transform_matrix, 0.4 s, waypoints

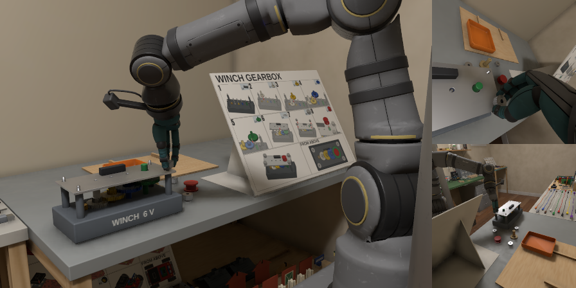R 445 95 103, -1 2 -100, 62 -78 -2, 15, tips 12 27 104, 20 54 105, 5 54 105. Base. Camera -160 508 290, 73 -65 -20, -67 -75 -1
matrix: 0.782 0.623 -0.012 0.445 0.624 -0.782 0.017 0.095 0.001 -0.021 -1.000 0.103; gripper: 0.015; thumb: 0.012 0.027 0.104; index: 0.020 0.054 0.105; middle: 0.005 0.054 0.105
base: 0.000 0.000 0.000

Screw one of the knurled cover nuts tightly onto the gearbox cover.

matrix: 0.776 0.631 0.000 0.448 0.631 -0.776 0.004 0.094 0.002 -0.003 -1.000 0.103; index: 0.020 0.055 0.105; middle: 0.005 0.055 0.105
